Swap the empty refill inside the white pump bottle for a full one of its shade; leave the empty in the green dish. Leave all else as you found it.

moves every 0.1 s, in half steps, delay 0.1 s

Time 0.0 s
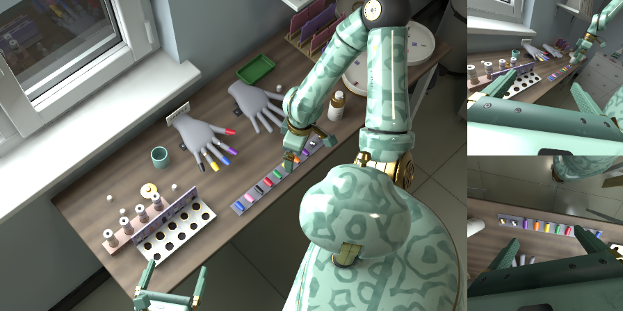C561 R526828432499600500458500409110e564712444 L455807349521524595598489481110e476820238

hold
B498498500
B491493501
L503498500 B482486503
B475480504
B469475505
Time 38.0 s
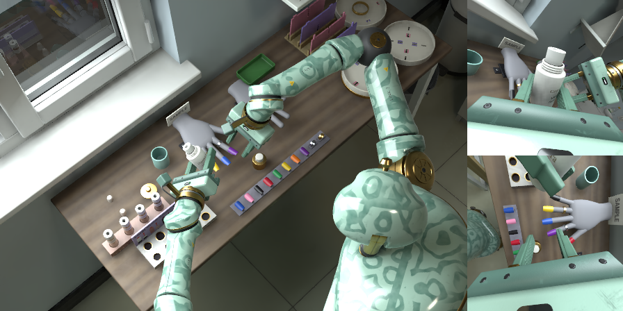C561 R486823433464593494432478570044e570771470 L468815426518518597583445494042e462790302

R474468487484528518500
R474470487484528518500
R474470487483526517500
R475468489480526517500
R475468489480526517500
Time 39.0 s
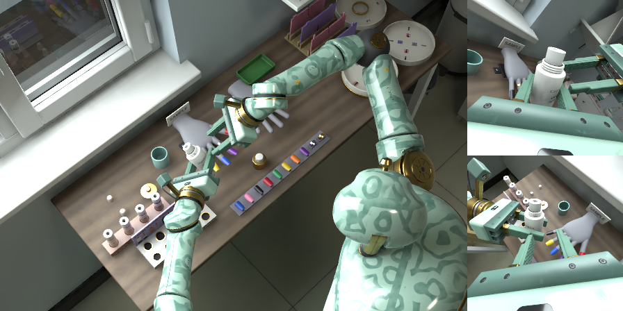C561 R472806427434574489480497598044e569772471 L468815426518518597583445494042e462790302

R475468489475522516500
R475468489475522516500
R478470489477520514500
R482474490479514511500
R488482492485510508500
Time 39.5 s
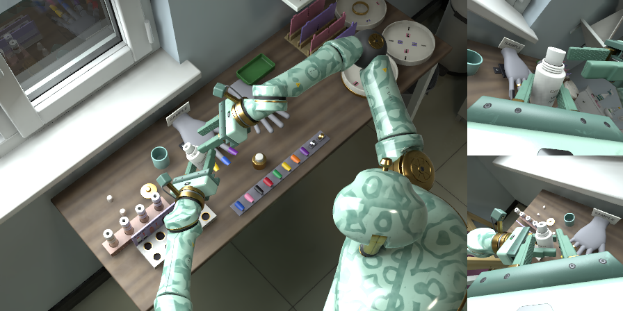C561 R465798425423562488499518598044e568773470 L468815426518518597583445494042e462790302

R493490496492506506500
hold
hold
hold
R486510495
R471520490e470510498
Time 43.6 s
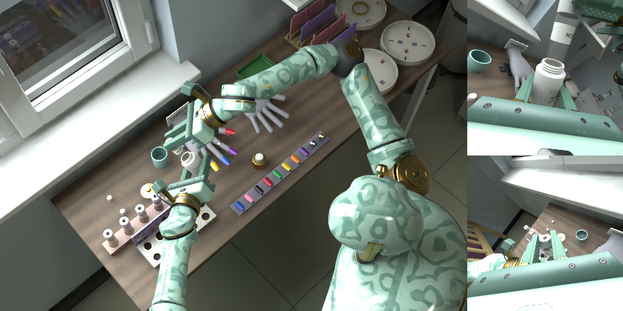C561 R445791418420558486500524597022e551771459 L463816419517518597584445495041e458790295

B508543511
B506532508
B503515504
hold
hold
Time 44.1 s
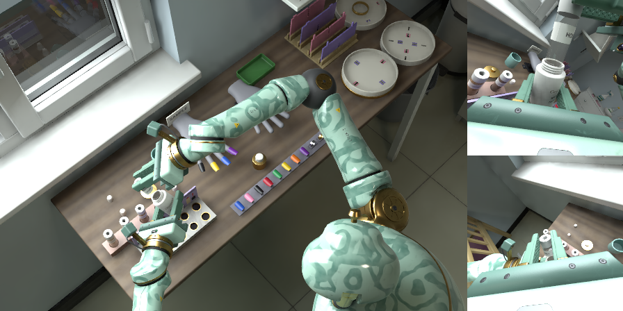C561 R430791394421559484497523597022e535770441 L448815396514517598583445498041e449790273

hold
hold
hold
hold
hold
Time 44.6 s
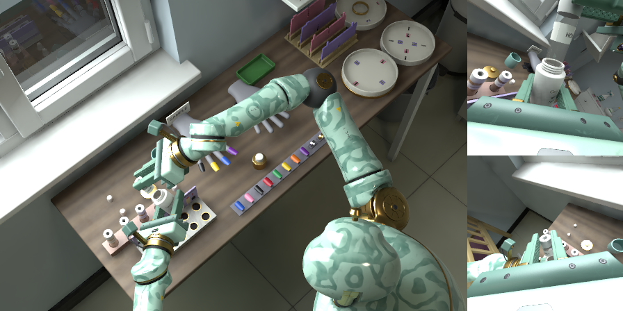C561 R431791395421559483497523597022e535770441 L449815397514518597584445498041e449790273

hold
R486474504
R475456513501500499500
R492468536508498494500
R519490563516494491500
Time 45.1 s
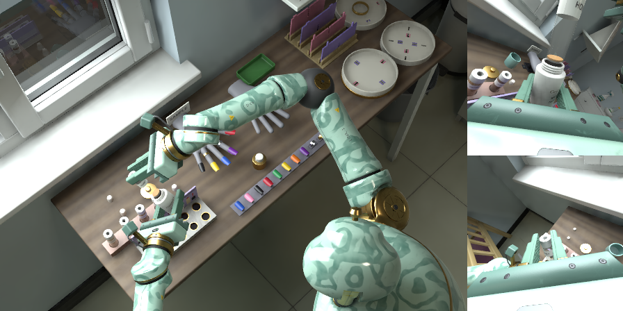C561 R428786397422560484497522597022e533768439 L449815397514518598584445498041e449790273

R543514581522492487500e540506522
R556532584522490485500e544514526
R562540587523490483500e550514525 L500500494503506505500
R562540584524488482500e548512521 L498502487505512512500
R563540585523488480500e548512518 L493500481508516518500
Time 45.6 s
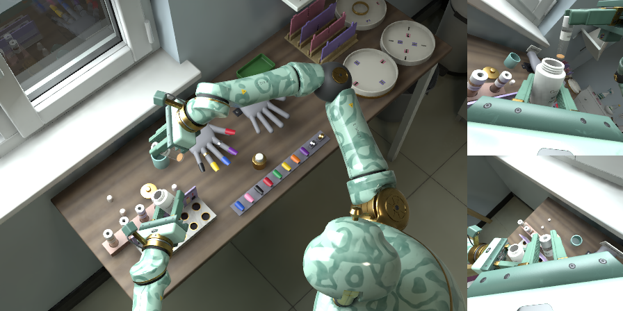C561 R440792420431572491490503599022e544770444 L449816397516517597585448495041e449790273

R565540587523488480500e545512516 L493502478508520521500
R563540585521488479500e542512513 L493504478510522522500
R563538585520488480500e538514512 L494502476513522522500
R563538585520486480500 L494502473514520523500
R562538587520486480500 L493502475515520522500
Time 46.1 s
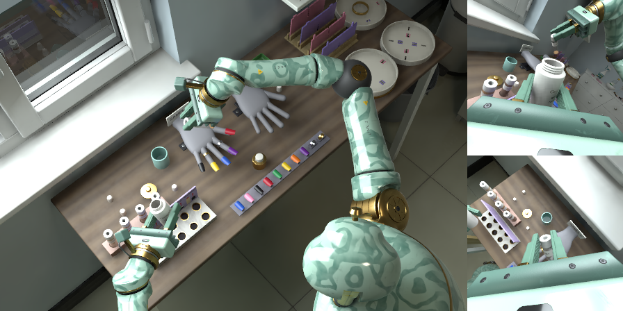C561 R457804443446584499477486596022e556774449 L447817390531512594591467474041e448792271

R562538587520486478500 L493502475515520522500
R563538588520484478500 L493502475515520522500
R565538587519484479500 L493502475517520520500
R563536585516484479500e519518506 L493502478517518517500
R562536587516484476500 L495502482514514515500
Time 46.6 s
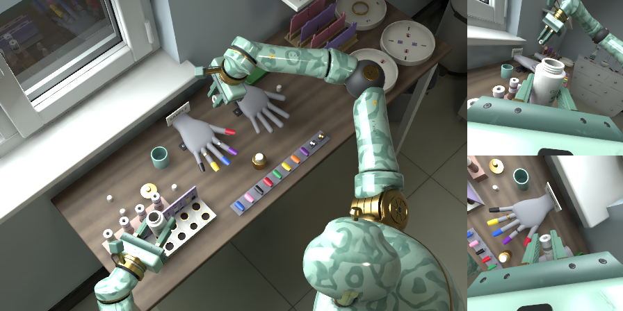C561 R475815467463592507459476588022e564776450 L444818384546506588588491454041e448798270

R562538587516484476500 L498500487509510511500
R562536587514484478500
R562536587514484478500 L501498499501502501500
R558540586514484478500
R549546586513486479500
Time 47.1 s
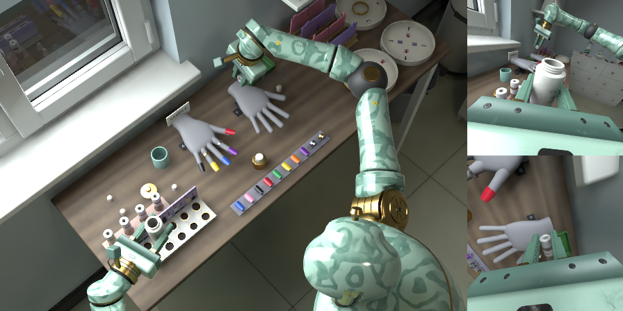C561 R491826491481597515441477577022e567779451 L444818382552504586586500448041e449800272

R529556582510488482500e459514504
R510564573508490485500e443524498
R493560553
R486546533504498498500
R490522515
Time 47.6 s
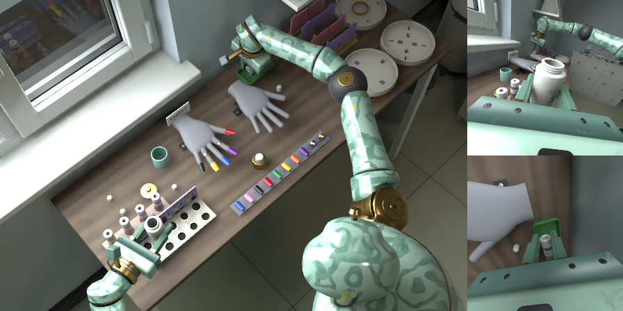C561 R496842510492598519431481570022e556783451 L443819382552504586586500448041e448801272

R495504503
hold
R499498499500500500500
hold
hold
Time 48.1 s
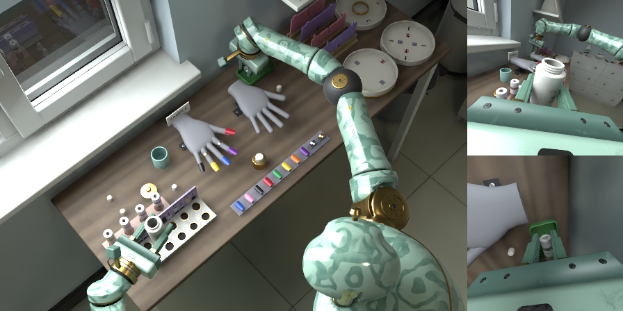C561 R495844511492598520431480570022e553785451 L444818382552504586586500448041e448801272

R504514501500502500500
R509532502
R506540505
R500536506
R499526504
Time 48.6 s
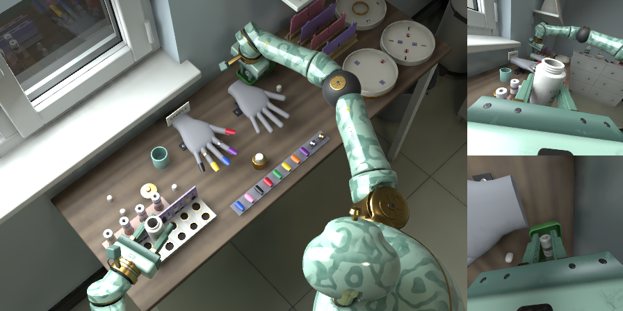C561 R496850512492598520432480570022e552787451 L444819382552504586586500448041e448801272

R500516503500500500510
R501508501500500500507
hold
hold
hold
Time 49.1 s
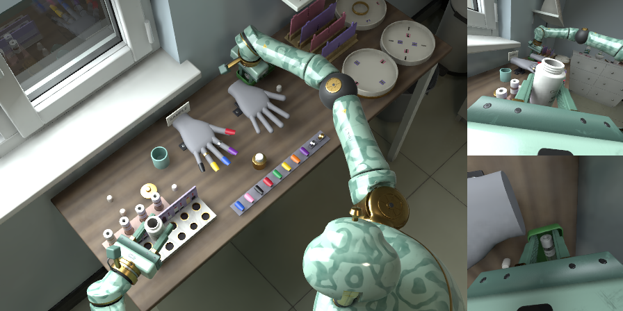C561 R496854513493598520432480570029e551789451 L444818381552504586586500448041e448801272

hold
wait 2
R504474496
R509444487
R518418473
R526412462500502500515e561468503
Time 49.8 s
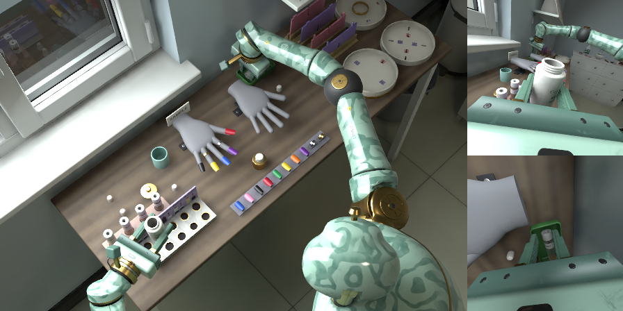C561 R497846511493598520432480570029e553786451 L444818382552504586586500448041e448801272

R516418442498504506500
R497434425492504512500
R471456413488504516500
R450474405486506519500
R440482402483508522500
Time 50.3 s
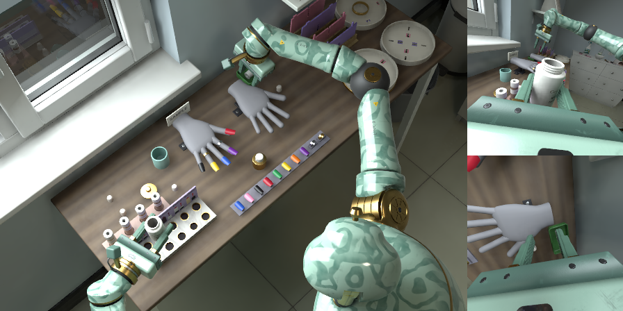C561 R495829492483597515436477574044e568781452 L444818381552504586586500448041e448801272

R440484402483508522500e503510503
R440484402483506522500
R440484404482506524500
R439482403480506522500
R440482402480506522500
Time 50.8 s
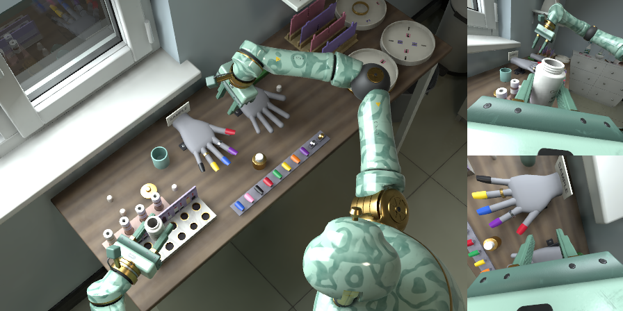C561 R478825466464593503447477581044e569782452 L444818382552504586586500448041e448801272

R440482402480506522500
R440480402479506521500e476500500
R440480402479506521500e473502500
R439482403479506521500e472500499
R440480402479504521500e467498498
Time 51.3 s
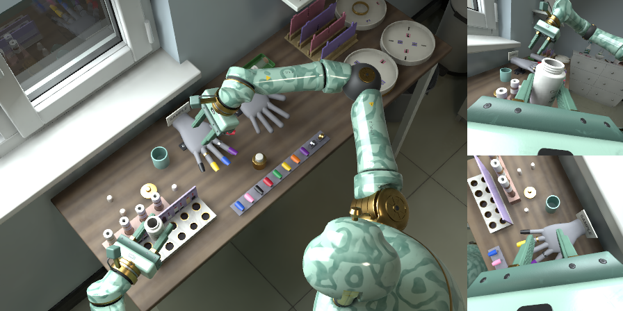C561 R462820440446584489456483588044e563781451 L443818382552504586586500448041e448801272

R440480402479504521500e460498497
R442480403477504520500e458496493
R442482403477504520500e453500490
R440492404478504518500e446504489
R439506409480502517500
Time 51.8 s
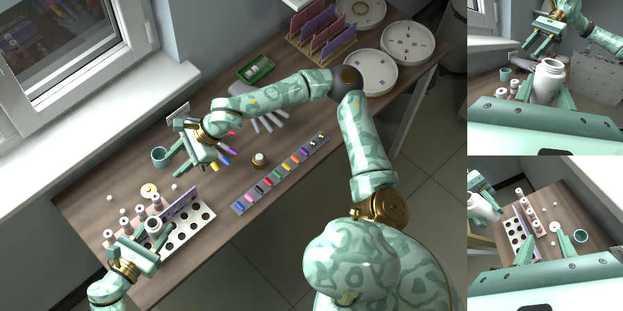C561 R445815415432570477462493592044e553780450 L444818382552504586586500448041e448801272

R443534426482502514500
R450558445488500511500
R465562467
R481552483497500503500e471512490
R493528493e488500495
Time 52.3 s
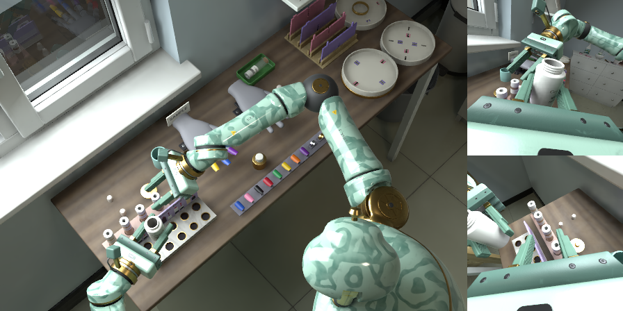C561 R432827400426561471463500593044e538783446 L443819382552504586586500448041e448801272

hold
hold
hold
R483510493
R467520486
R464524484
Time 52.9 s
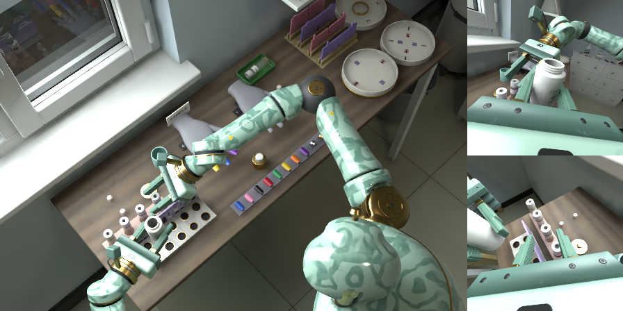C561 R430830399426560470463500593044e535784445 L444818382552504586586500448041e448801272

R471520488
R485512492
hold
R500498500
R500498500500500500494
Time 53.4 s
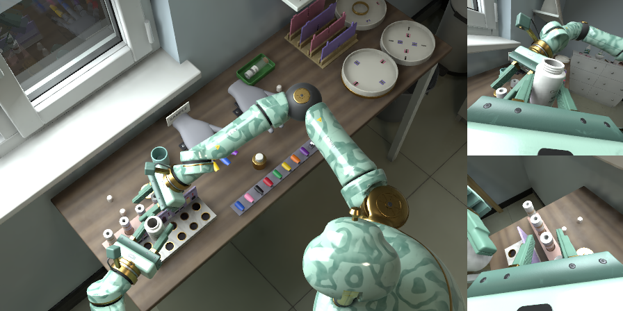C561 R424835396426560470463500593044e528785442 L444818382552504586586500448041e448801272

hold
R503498500500500500494
hold
R503498500500500500494
R501498499
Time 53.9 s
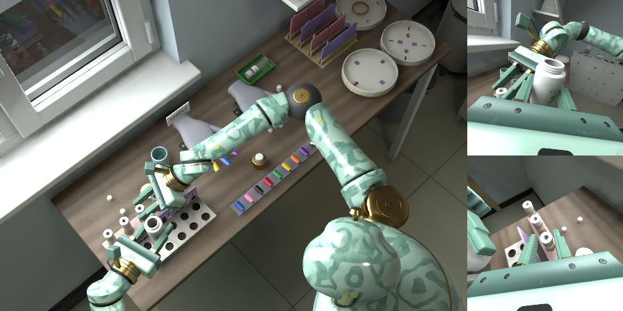C561 R424835396426560470463500593032e528785442 L444818382552504586586500448041e448801272

R501498499500500500494
hold
R500498500500500500494
hold
R503498500501500501494
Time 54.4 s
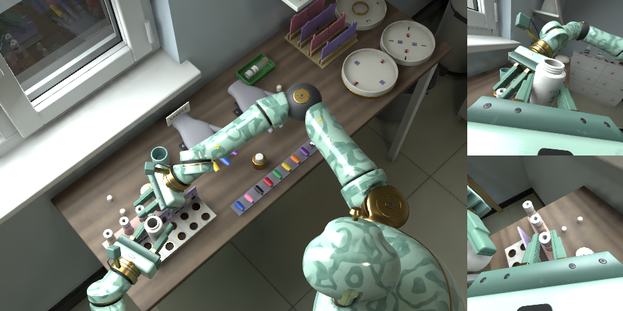C561 R424835396426561470463500593022e528785442 L444818382552504586586500448041e448801272

hold
hold
hold
R500472500
R500442500
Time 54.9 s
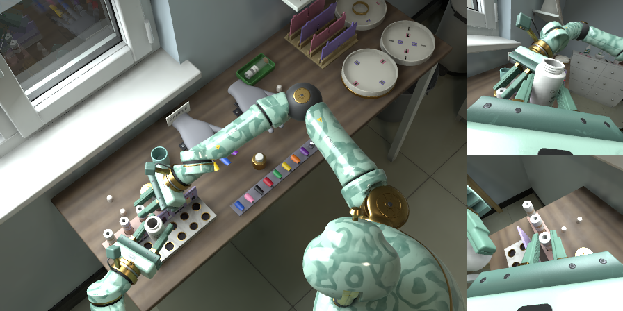C561 R424835396426560471463500593022e528785442 L444818382552504586586500448041e448801272

R501420499e511470499
R501410499e508468497 L503496503500498500500
R503400500e510462495 L506496514500492500500
R508396499497498500500e514462496 L510492528500486500500
R523396499495494503500e523474504 L514488542501480501500
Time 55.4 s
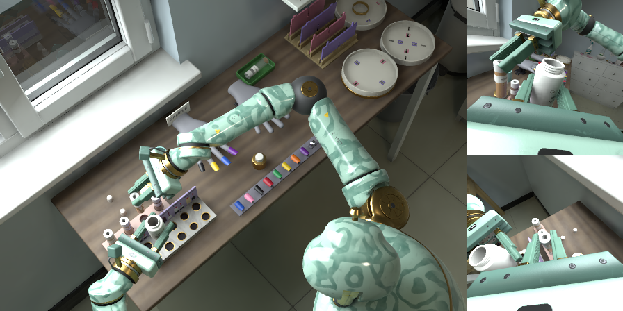C561 R424814396426560470463500593022e531777441 L444818383549504587587500451041e448801271

R538398499489490506500 L517486553500474500500
R554406500485486508500 L518486556500472500500
R565414499481484510500 L517488553499472501500
R571416501479482511500 L515490540500478500500
R570424503481482510500 L510492528500484500500
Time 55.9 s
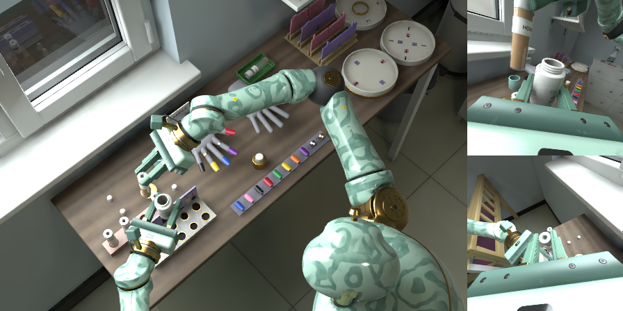C561 R435787396426552457454508588022e542773445 L448815397529505596596500471041e449802274

R554454500485484508500 L505496512
R534486498490490505500
R517506499
R507512498497498500500
hold
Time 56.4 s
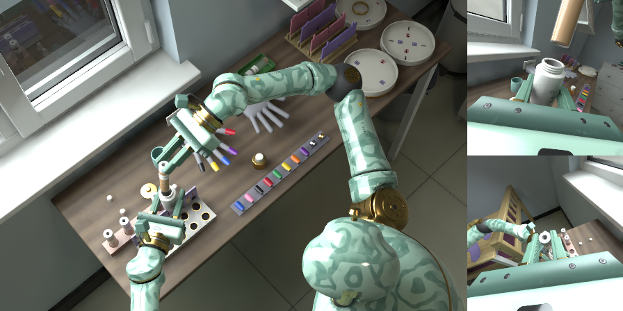C561 R447777397429542443444514581022e552777449 L449815400522505597598500478041e449803276

hold
hold
R501510501
R499522504
R500520506e502518504 Le501500501
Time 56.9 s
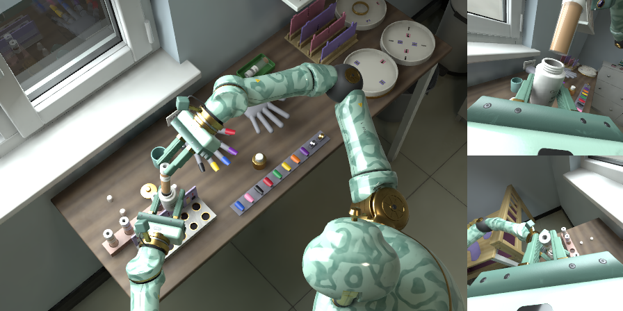C561 R447780397429541443443515581022e552778449 L449815400522505597598500478041e449803276

R502512507
R503506503503500500500
R501502499507500498500
R498502493514502496500
R496500489518502495500
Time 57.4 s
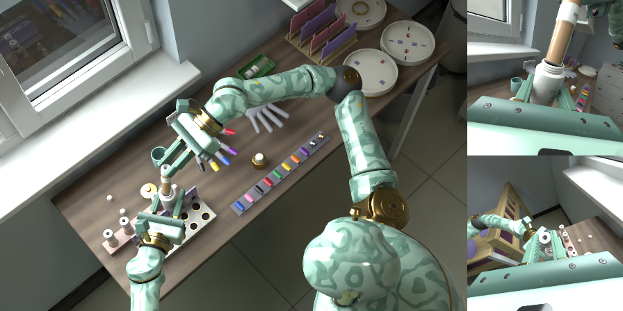C561 R447783398430544444443513581022e552780450 L449815400522505597598500478041e449803276

R496500489519500493500
R496500489518500492500
R496504489517500493500
R498508490515500495500
R499514492511500496500
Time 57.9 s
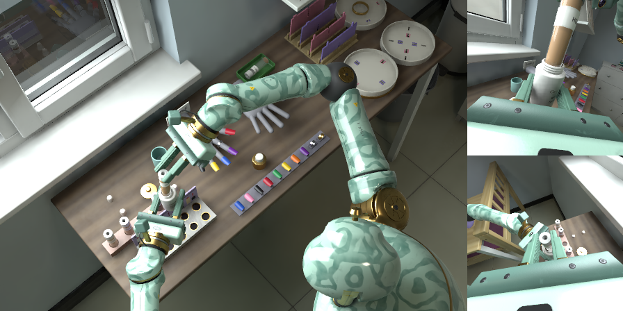C561 R446784394433557453444503583022e548773447 L449815400522505597598500478041e449803276

R498518493507500498500
R501512496
hold
hold
R501498499
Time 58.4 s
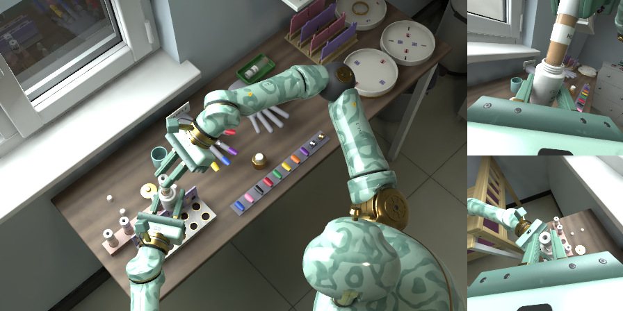C561 R446788393434560455444500583022e546772446 L449815400522505597598500478041e449803276

R501500499
R501516499
R501534499
R501544499
R503544500e501524508
R504534498
